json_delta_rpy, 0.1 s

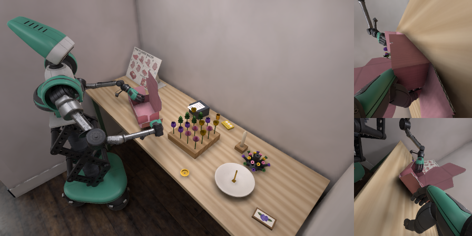R 488 -312 62, 28 27 -92, -5 96 26, 50, tips 15 14 125, 21 79 125, 4 79 125, -12 80 122, -28 82 110. L 512 119 29, 75 0 -66, 3 100 4, 0, tips 12 -37 124, 23 -49 124, 3 -49 124, -12 -50 121, -27 -49 109. Base. Camera 201 -1302 1026, 31 70 -64, 91 -41 -1

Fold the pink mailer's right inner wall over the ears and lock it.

{}
